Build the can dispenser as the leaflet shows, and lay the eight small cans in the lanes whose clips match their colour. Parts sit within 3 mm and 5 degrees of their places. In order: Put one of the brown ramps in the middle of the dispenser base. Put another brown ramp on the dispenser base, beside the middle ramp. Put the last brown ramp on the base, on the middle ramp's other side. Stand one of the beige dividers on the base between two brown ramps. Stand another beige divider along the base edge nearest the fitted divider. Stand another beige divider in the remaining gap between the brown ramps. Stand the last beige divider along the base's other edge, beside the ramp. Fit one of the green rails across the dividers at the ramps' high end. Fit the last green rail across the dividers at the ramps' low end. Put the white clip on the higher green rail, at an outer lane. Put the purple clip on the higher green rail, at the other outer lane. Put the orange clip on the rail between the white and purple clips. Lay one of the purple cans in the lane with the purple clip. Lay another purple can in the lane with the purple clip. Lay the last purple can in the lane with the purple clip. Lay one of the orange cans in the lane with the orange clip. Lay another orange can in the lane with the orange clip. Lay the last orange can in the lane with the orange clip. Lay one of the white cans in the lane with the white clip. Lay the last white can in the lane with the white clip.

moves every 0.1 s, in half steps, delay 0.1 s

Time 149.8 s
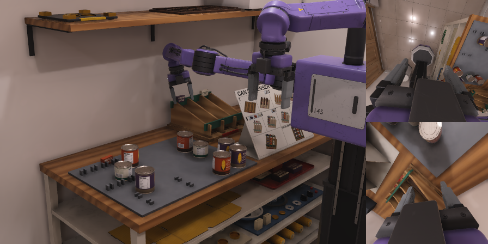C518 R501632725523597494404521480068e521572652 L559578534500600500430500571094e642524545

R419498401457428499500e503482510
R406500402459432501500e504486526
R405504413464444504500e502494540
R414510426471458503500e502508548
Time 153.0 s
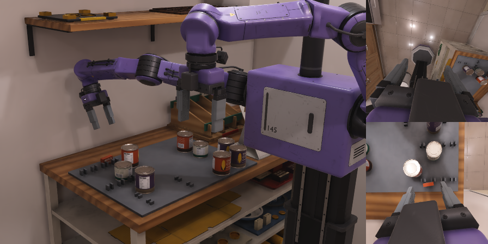C518 R427635649532591475440500420068e474572611 L511578487500600500430500571094e594524497

hold
hold
hold
hold
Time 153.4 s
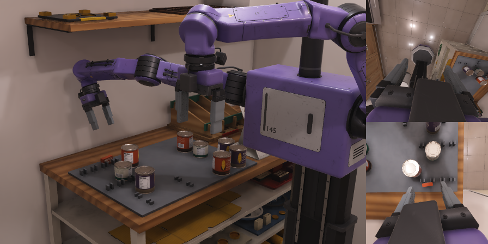C518 R426636648533591476440500420068e474572611 L511578486500600500429500571094e594524497

hold
hold
R500520500
R504542502
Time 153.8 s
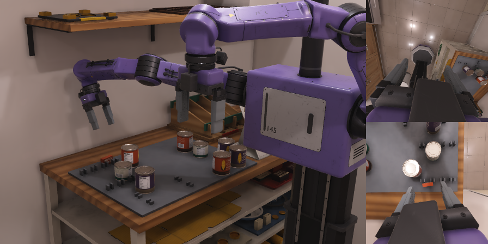C518 R426636648533591476440500420068e474572611 L511578486500600500429500571094e594524497

R507572505
R507586505
R505588503500502500500
R504578502
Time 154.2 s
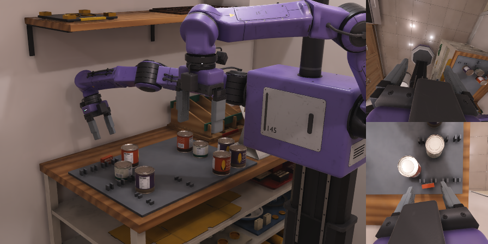C518 R427648649533591475440500420068e473578611 L511578486500600500429500571094e594524497

R501558502
R500538500e500530503 Le500500500
R500520500
hold
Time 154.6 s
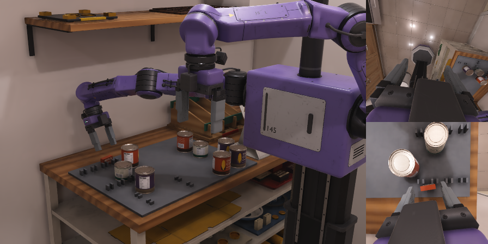C518 R427658649533591475440500420068e473585613 L511578486500600500429500571094e594524497

hold
hold
hold
R501526502
R501552502
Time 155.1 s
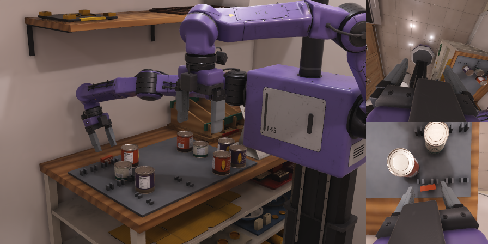C518 R427658649533591475440500420068e473586613 L511578486500600500429500571094e594524497

R501564502
R500554500
R500532500501500502500
hold
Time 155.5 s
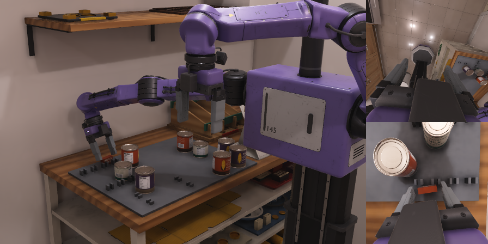C518 R427668649533591475440500420068e474592616 L511578486500600500429500571094e594524497

R500502500
hold
hold
R501500502500500500460
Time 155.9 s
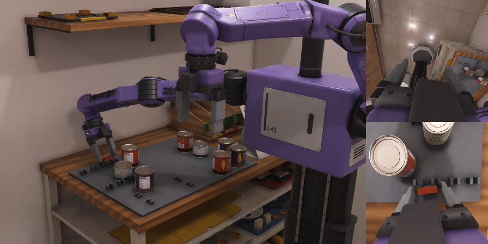C518 R427669649532591476440500420068e474593616 L511578486500600500429500571094e594524497

R500500500500500500460
R502500499500500500460
R502498499500500500490
R502498499500500500490
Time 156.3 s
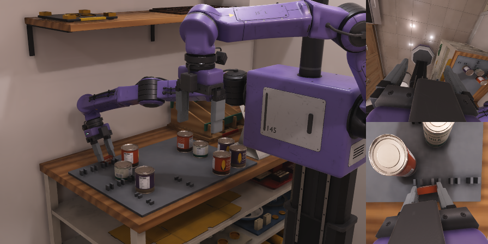C518 R427669649532591476440500420049e474593616 L511578486500600500429500571094e594524497

R500500500500500500490
R500500500
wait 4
R500474500
R501450502504506499500
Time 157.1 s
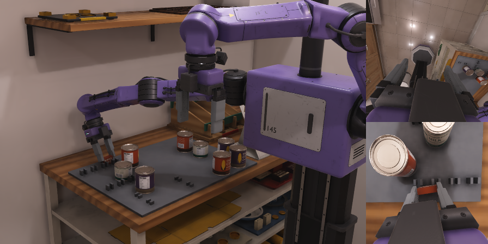C518 R427669649532591476440500420049e474593616 L511578486500600500429500571094e594524497

R510430521513522500500e487452469
R520428543522542498500e491452471
R527436563530560498500e495462475
R529446572533570499500
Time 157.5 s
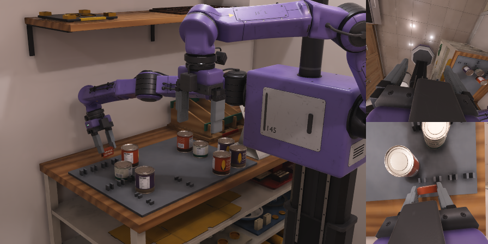C518 R429660652530593478431505427049e473586611 L511578486500600500429500571094e594524497

R529458575533574499500
R529462572530574501500
R528466571529574504500
R528466568528574505500e502486493
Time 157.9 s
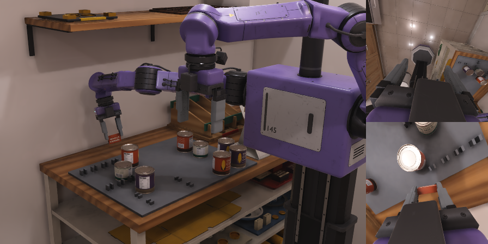C518 R433651665522596485408516465049e473580609 L511578486500600500429500571094e594524497

R527466566526574507500e502488499
R528464568525574508500e500494506
R528464571523576509500
R529462575522576510500
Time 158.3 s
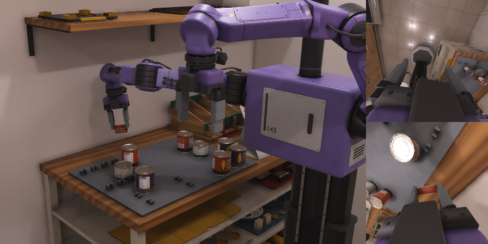C518 R438645677513599493402514512049e473577609 L511578486500600500429500571094e594524497

R530460576517572511500
R532460575515564511500
R528466565511548509500
R523474549508532506500
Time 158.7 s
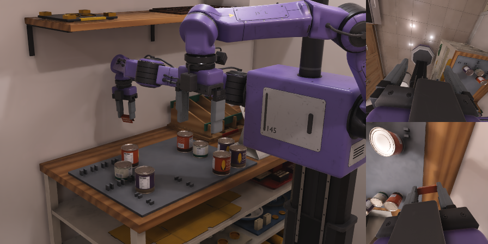C518 R443638690505600500416504554049e474574613 L511578486500600500429500571094e594524497

R513484528
R505492512501506502500
hold
hold
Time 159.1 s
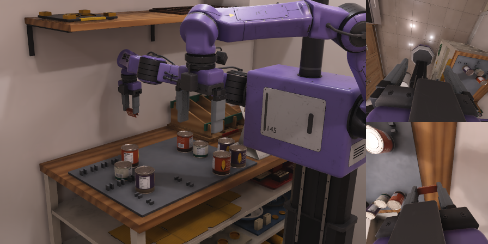C518 R446635697502600503424500565049e475573617 L511578486500600500429500571094e594524497

hold
hold
B493500500
B482500500
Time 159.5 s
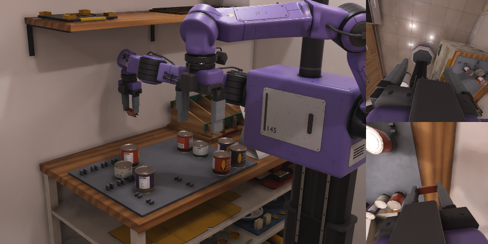C518 R446635697502600503424500565049e475573617 L511578486500600500429500571094e594524497

B469500500
B457500501
B446500501
B438500501
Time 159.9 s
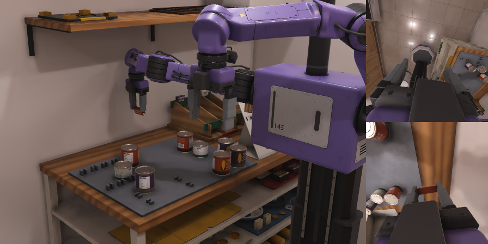C518 R455635706502600503424500565049e483573625 L520579495500600500429500571094e602524504

B434500501
B432500501
B433500501
B436500500
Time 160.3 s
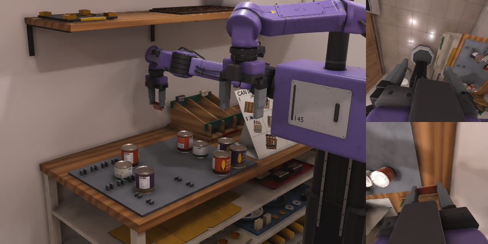C518 R475635725502600502424500565049e501573643 L540578514500600500429500571094e621524523

B442500500
B451500500
B463500501
B475500501
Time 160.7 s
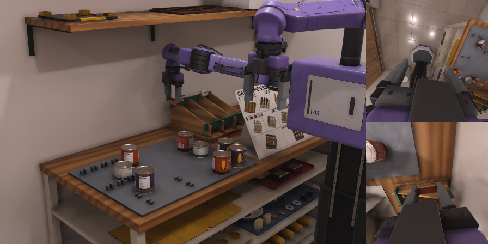C518 R491635741501600502424500565049e518573660 L557578531500600500429500571094e638524540

hold
hold
hold
hold
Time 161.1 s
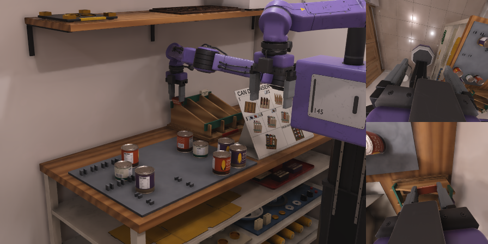C518 R493635743502600502424500565049e522573664 L559578533500600500429500571094e642524544

hold
hold
hold
hold
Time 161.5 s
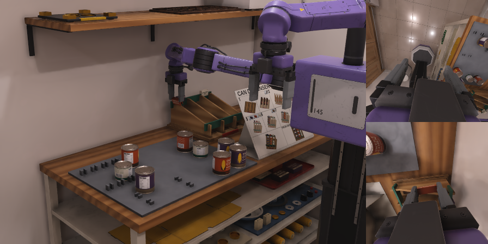C518 R493635744502600502424500565049e522573664 L559578533500600500429500571094e642524544

hold
hold
hold
hold
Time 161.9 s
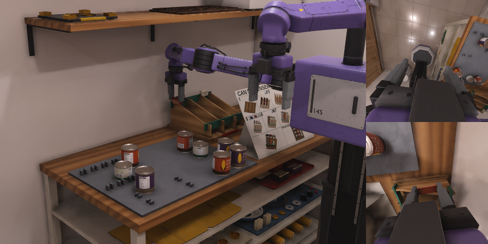C518 R493635743502600503424500565049e522573664 L559578533500600500429500571094e642524544

R504476507503510503500
R507456518504524505500
R516446538508542509500
R527456561509554514500
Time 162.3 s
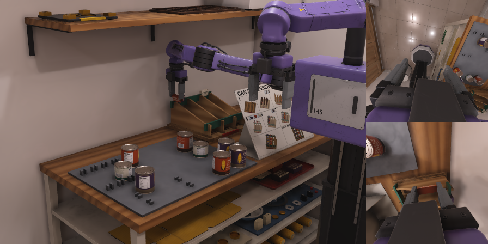C518 R494631745500600504430497571049e522571664 L559578533500600500429500571094e642524544

R534472576510566518500
R534484581508570519500e513502544
R532492580508574522500e512506539
R531496575506574523500e512510539
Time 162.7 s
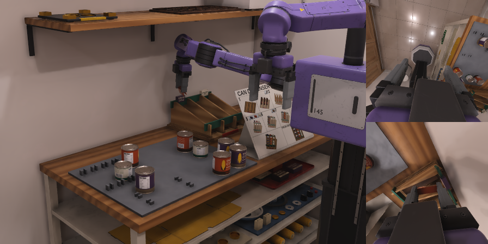C518 R499626758493599510463488592049e525569670 L559578533500600500429500571094e642524544

R530498571505574525500
R530498571503572526500
R530498571500572528500
R531500575500570531500
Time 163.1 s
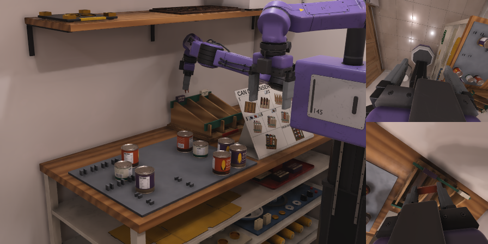C518 R504625770485597517508484598049e527570677 L559578533500600500429500571094e642524544

R533504577498570533500
R532510580497568531500
R533522574496562529500
R529536567496554527500
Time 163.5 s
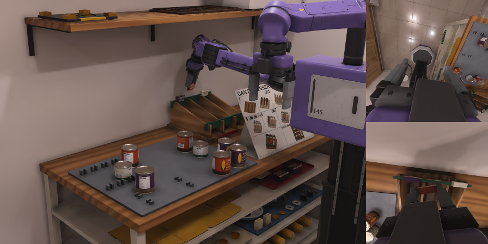C518 R510626784476594524551491586049e532571686 L559578533500600500429500571094e642524544

R520544546498540520500
R510542525499526514500
R501528507
hold
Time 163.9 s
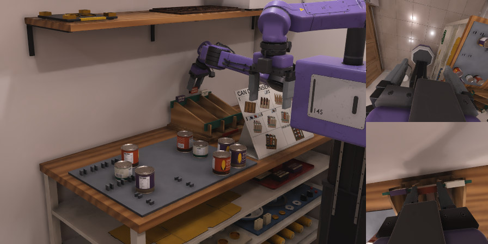C518 R513634792471591529570500572049e535575692 L559578533500600500429500571094e642524544

R500502497
R502498499500500500500
hold
hold
